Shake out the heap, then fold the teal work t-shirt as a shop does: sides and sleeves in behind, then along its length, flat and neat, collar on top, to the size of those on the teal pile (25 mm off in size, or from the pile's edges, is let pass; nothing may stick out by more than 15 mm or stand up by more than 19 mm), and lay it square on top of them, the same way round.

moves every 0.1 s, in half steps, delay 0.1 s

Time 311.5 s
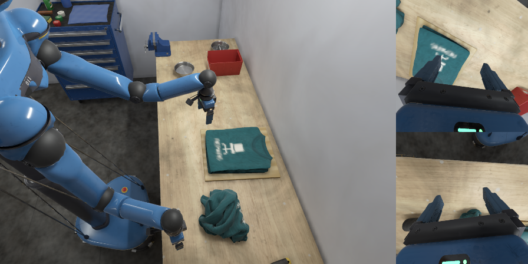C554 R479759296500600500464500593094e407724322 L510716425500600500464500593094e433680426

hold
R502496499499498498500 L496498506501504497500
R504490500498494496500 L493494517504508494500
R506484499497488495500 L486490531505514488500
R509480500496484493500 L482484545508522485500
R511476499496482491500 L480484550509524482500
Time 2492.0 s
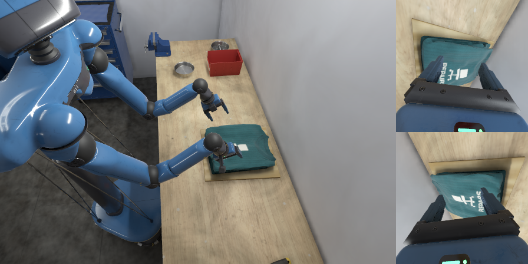C554 R544737377546587518413548491084e452729349 L534737443549587497586452520084e438729444

R562488519496500493500 L565486502504498494500
R562486519498500492500 L565486502504498494500
R562488519498502492500 L563488502505500493500
R562488517498502492500 L563488502505500493500
R549490514 L552490501504500494500
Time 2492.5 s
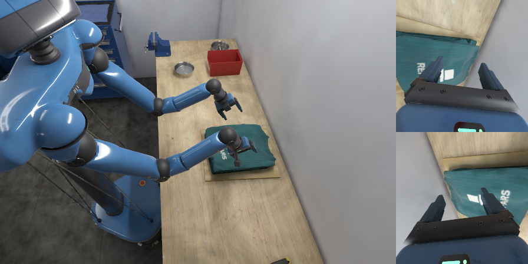C554 R564734383552584515416554491084e465718354 L554733443554584502583446518084e452719443

R534494510498500496500 L536492500
R516496506 L518494500501500497500
hold
hold
hold
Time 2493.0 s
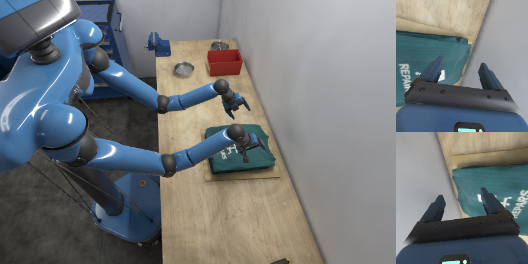C554 R570732385554583515417556491084e468715355 L561732444556583503581444517084e455716443

hold
R502500499
R495500498502504499500 L494500501498496501500
R482498495506508499500 L482500500496490500500
R467498492510514502500 L467500501492484497500
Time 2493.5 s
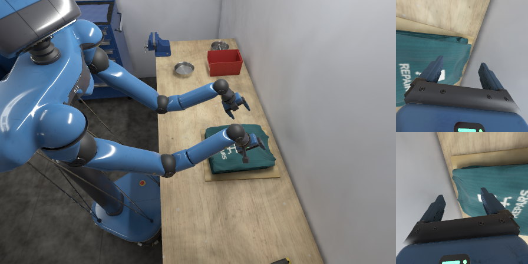C554 R570733385554583514417556492084e468716355 L560732444556583503581444518084e454717443

R455500486512522503500 L453500500488478497500
R446502486514526502503 L448500499485476496503
R446502486516528501500 L448502499485474496500
R447504488517528503500 L450504498486474498500
R451506491515526504500 L452506497484474499500
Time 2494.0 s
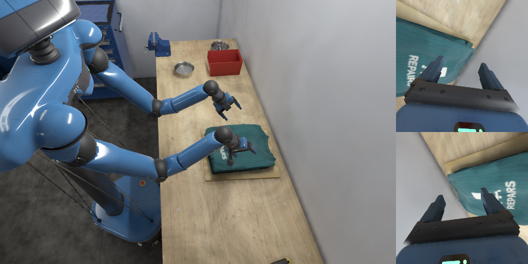C554 R558733381556582513418554516084e458724353 L548733443558581505573445541084e445725442

R451506491514526502500 L453506499484474499504
R451506491516528501500 L453508499486474498500
R452508492517528503500 L452508497485474496500
R452508492515526504500 L451508495483474497500
R453508494514526502503 L454508496484474499500
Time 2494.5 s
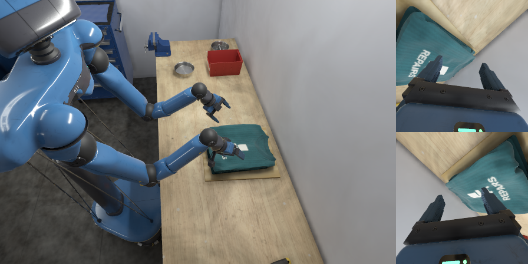C554 R544735379558581511425548545087e447731351 L535735443558581507559452565088e434731441

R454508496516526501500 L456510497486474498500
R455510495517526503500 L457512494485474496503
R454512498519524502500 L457512490482476495500
R456514501520524499504 L457514485481476494500
R457518503520524499500 L458516483481476494500
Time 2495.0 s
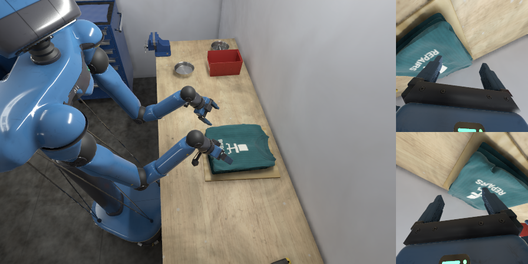C554 R530738377559580510440536571091e433738347 L521738441559580509536464586091e420738441

R458520505520524499500 L460520482481476494500
R459522507520524499500 L462524481481476494500
R459526507520524499500 L463526483481476494500
R459530507518524500500 L463528484481476494500
R460532504518524500503 L463532487481476494503
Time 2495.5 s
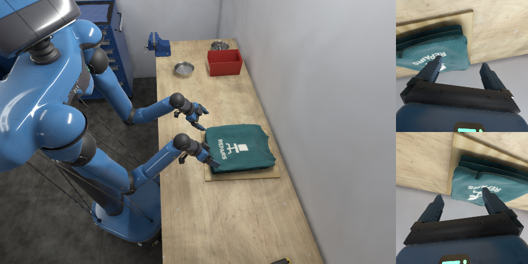C554 R520743379562578511457523587091e422741344 L511743436562578509515477596091e408741441

R461534506520524499500 L463536492483478493500
R462544503519524498500 L462544494484478494500
R462556503519522498500 L464556495484480494500
R468558502517518498500 L470556497484484494500
R477548502513514498500 L475546499488486495500
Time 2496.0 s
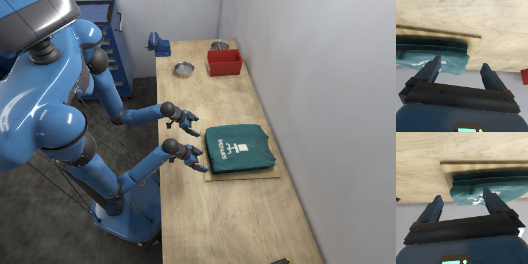C554 R509755380565575510479506598094e407742337 L501755434565575510492493599094e392742443

R486530503508508498500 L486530498494492496500
R494512501 L495514498497498499500
R500502500501500502500
R500500500
L500500500500500500500
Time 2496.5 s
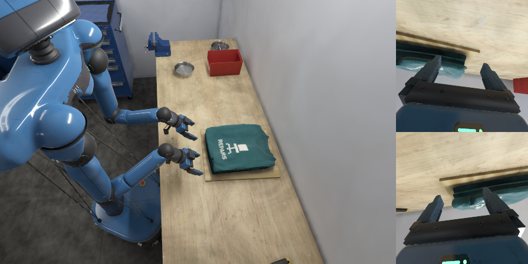C554 R505762380566574510486500599094e402742334 L498762433566574510486499599094e385742445

L505492502499500503492
L517478503498500505500
L534464506498498510477
L550454507496498515500
L561454506496500520483
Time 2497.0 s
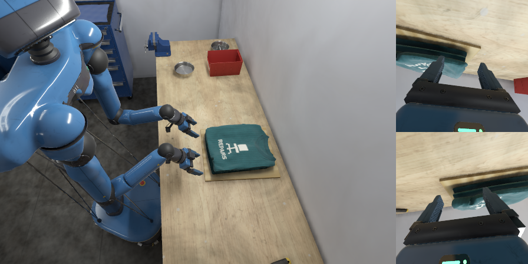C554 R505762380566574510485500599094e402742334 L502758434563577510485500599073e392742443

L564466509498500519500
L567480510498500519490
L571492508497500521500
L572496507497500521491
L577498507497498521500
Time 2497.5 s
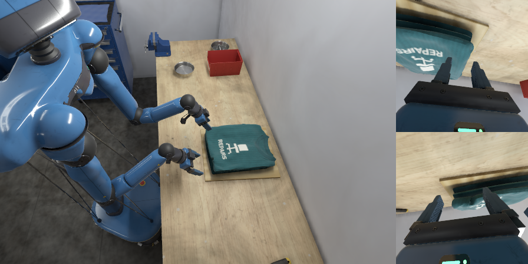C554 R505762380566574510485500599094e402742334 L520750436547588507485500599047e422737440

L580500508497500521491
L578500509495500522500
L572502507496500520493
L570506506498500514500
L558514505498500510500
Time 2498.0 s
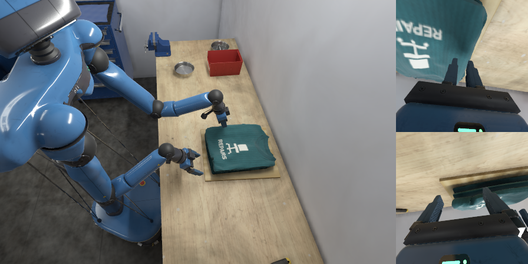C554 R505762380566574510485500599094e402742334 L541751438528596504485500599022e449721440

L542524504
L525524501
hold
hold
hold
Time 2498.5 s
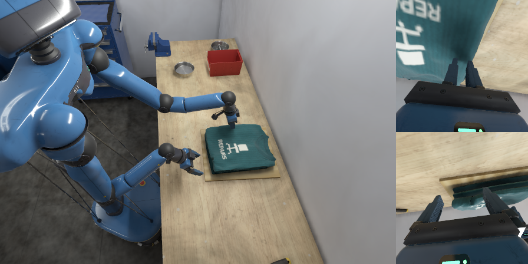C554 R505762380566574510485500599094e402742334 L551755439523597503485500599022e459712441

L500500500
L500504500
L500508500
L500510500
L500510500
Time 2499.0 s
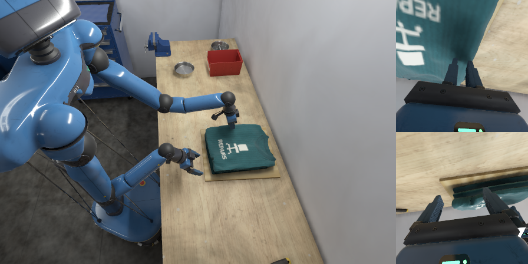C554 R505762380566574510485500599094e402742334 L551756439524597503485500599022e459712441

L499510498
L499510498
L500510500
L500512500
L500512500
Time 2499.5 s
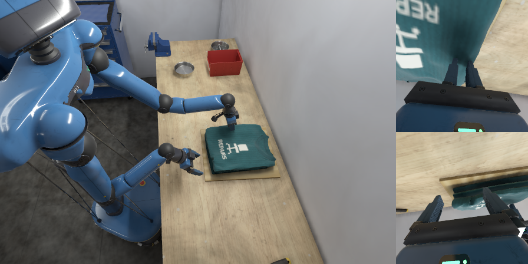C554 R505762380566574510485500599094e402742334 L551759439524597503485500599022e458713440

L500510500500500500497
L499510498502500499496
L499510498502500499509
L500510500
L500510500
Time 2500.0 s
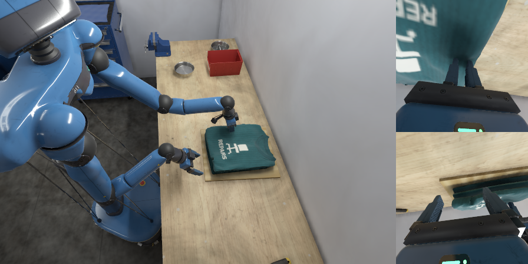C554 R505762380566574510485500599094e402742334 L551762439524597504485499599018e458713440

L500508500
hold
hold
hold
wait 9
L500480500
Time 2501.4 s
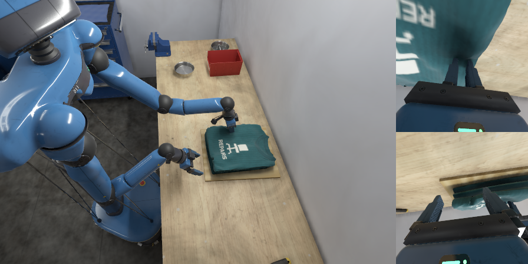C554 R505762380566574510485500599094e402742334 L552764439524597504485500599021e458713440

L498458501
L500448500
L500452500
L500470500
L500490500
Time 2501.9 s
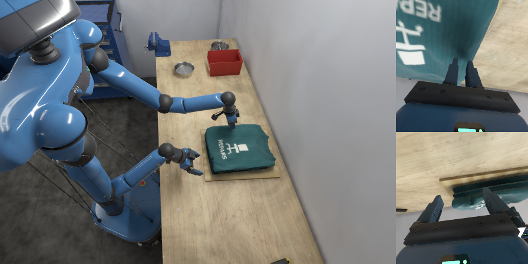C554 R505762380566574510485500599094e402742334 L551753439524597504485500599021e459712440

L500498500
hold
L504500500
L525504501500502496500
L548510503500502491500
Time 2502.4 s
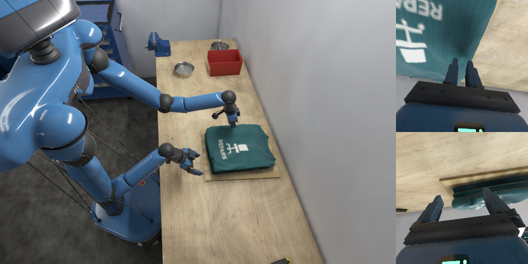C554 R505762380566574510485500599094e402742334 L553753439524597504485500599021e459712440

L558512505500500491500
L555510504501500493500
L535506503500500496500
hold
hold
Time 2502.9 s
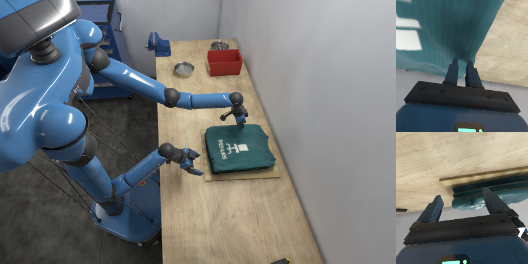C554 R505762380566574510485500599094e402742334 L565756440530595504485500599021e467701441

hold
hold
hold
L502506499
L502510499
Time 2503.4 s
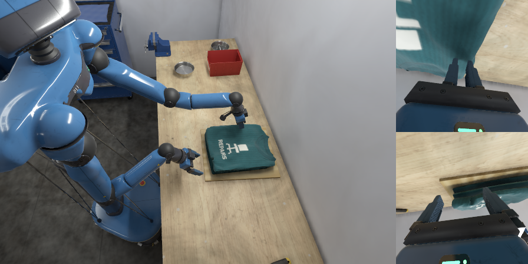C554 R505762380566574510485500599094e402742334 L565756440530595504485500599021e467702441

L499510498
L499510498
L499510498
L500510500
L500512500
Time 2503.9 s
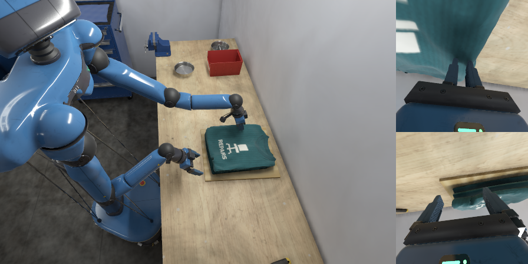C554 R505762380566574510485500599094e402742334 L565759440530595504485500599021e467701440

L500512500
L500510500501500497500
L499510498
L499510498
L500510500
